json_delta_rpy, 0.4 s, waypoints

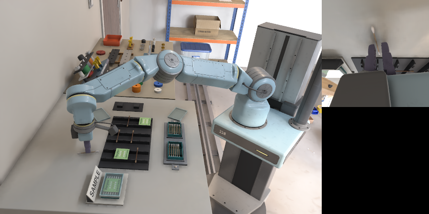R 704 -284 23, 0 0 -100, -60 -80 0, 12. Camera 1060 328 639, -64 -54 -54, -67 74 5

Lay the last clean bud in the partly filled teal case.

{"arm": {"position": {"x": 0.2, "y": -0.1, "z": -9.3}, "rotation": {"roll": 0.0, "pitch": -0.1, "yaw": 0.1}}}
